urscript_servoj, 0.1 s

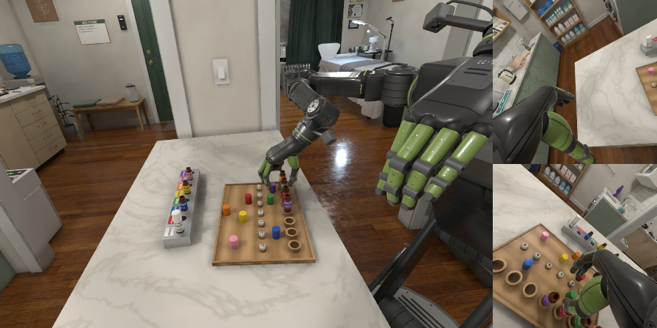R joints 88 61 -94 134 -135 88 -87, 432 -238 113, 5 -1 -100, 94 -32 5, 46, tips 14 16 124, 24 77 125, 6 77 125, -10 40 66, -22 39 60. L joints 113 41 -77 113 82 -97 71, 447 129 336, 0 0 -100, -100 0 0, 96, tips 15 12 123, 21 -106 124, 4 -106 125, -13 -107 122, -28 -104 102. Torso joints 452. Base. Camera 746 290 511, -33 -81 -48, -91 41 -6
servoj([1.5356, 1.0702, -1.6425, 2.3320, -2.3551, 1.5363, -1.5098]) # right
rq_move(133) # right
set_thumb([0.014, 0.016, 0.124]) # right
set_index([0.024, 0.077, 0.125]) # right
set_middle([0.006, 0.077, 0.125]) # right
set_ring([-0.010, 0.040, 0.066]) # right
set_little([-0.022, 0.039, 0.060]) # right
servoj([1.9790, 0.7136, -1.3483, 1.9752, 1.4324, -1.7007, 1.2325]) # left
rq_move(0) # left
set_thumb([0.015, 0.012, 0.123]) # left
set_index([0.021, -0.106, 0.124]) # left
set_middle([0.004, -0.106, 0.125]) # left
set_ring([-0.013, -0.107, 0.122]) # left
set_little([-0.028, -0.104, 0.102]) # left
set_torso([0.452])
set_base([0.000, 0.000, 0.0000])

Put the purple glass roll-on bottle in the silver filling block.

servoj([1.5076, 1.0316, -1.6561, 2.3788, -2.3822, 1.5829, -1.4401]) # right
set_middle([0.006, 0.076, 0.125]) # right
set_little([-0.021, 0.040, 0.059]) # right
servoj([1.9778, 0.7136, -1.3491, 1.9753, 1.4306, -1.6998, 1.2330]) # left
set_base([0.000, 0.000, -0.0001])
